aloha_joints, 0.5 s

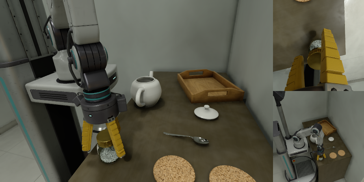R joints 41 44 136 -2 -41, 290 -201 42, 3 -3 -100, 0 -100 3, 88. Torso joints 492. Camera 492 -483 346, -32 86 -40, 95 31 -8
[0.717, 0.762, 2.376, -0.043, -0.717, 0.87, 0.492]

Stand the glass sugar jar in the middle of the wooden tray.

[0.718, 0.795, 2.373, -0.074, -0.718, 0.37, 0.492]
